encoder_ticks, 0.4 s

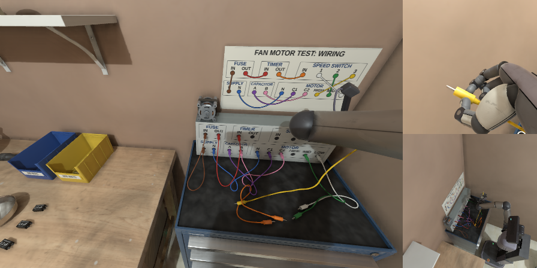R joints 161 20 7 105 77 99 45, 467 -404 1331, 57 -82 6, -79 -57 -23, 2, tips 15 28 90, 16 48 91, 5 38 53, -8 36 47. Torso joints 844. Base. Head 6 38. Camera 137 7 1530, 79 8 -61, 10 -100 0
3876,2271,2124,3238,2929,3179,2557,2,15,28,90,16,48,91,5,38,53,-8,36,47,844,0,0,2048,2113,2479

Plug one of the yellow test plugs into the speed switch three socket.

3847,2277,2087,3200,2886,3164,2568,0,16,40,83,18,36,84,6,37,53,-8,35,48,844,0,0,2048,2112,2479
